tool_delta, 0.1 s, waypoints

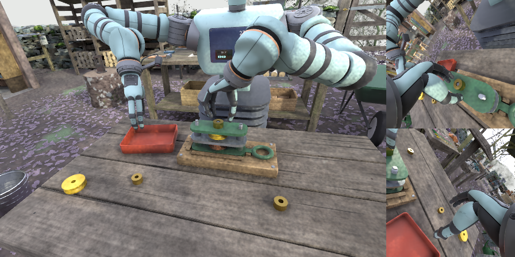R -156 234 474, 0 100 0, 12 0 -99, 72, tips 12 -3 104, 18 81 105, 3 82 105. L 58 232 458, 1 100 0, 73 0 -69, 40, tips 13 -13 104, 18 -66 105, 3 -66 105. Base. Camera 377, -3 50 86, 100 7 0

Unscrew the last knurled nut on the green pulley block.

R500500500500500499499t500500500i500500500m500500500 L503491509500500505498t500498500i500502500m500502500 B500501500
